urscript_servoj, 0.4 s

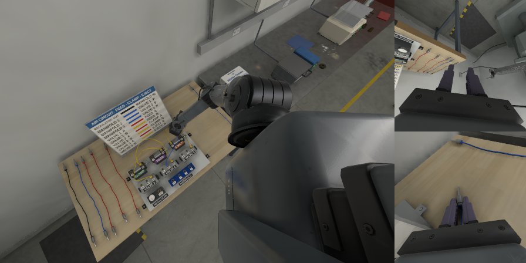R joints 12 43 -57 60 -15 -74 -24, 300 -568 21, -8 -78 -62, -100 9 0, 16. L joints -48 27 -8 130 10 -38 7, 301 277 215, 68 -1 -73, 18 97 16, 31. Torso joints 738. Base. Head -87 67. Camera 163 -58 966, 2 -39 -92, -100 -5 0
servoj([0.2012, 0.7433, -0.9954, 1.0476, -0.2690, -1.2961, -0.4122]) # right
rq_move(210) # right
servoj([-0.8418, 0.4722, -0.1373, 2.2616, 0.1761, -0.6560, 0.1136]) # left
rq_move(170) # left
set_torso([0.738])
set_base([0.000, 0.000, 0.0000])
set_head([-1.5186, 1.1732])

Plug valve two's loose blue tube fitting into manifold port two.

servoj([0.1893, 0.7590, -0.9764, 1.0809, -0.2818, -1.3122, -0.4095]) # right
rq_move(255) # right
servoj([-0.8414, 0.4717, -0.1382, 2.2612, 0.1768, -0.6557, 0.1129]) # left
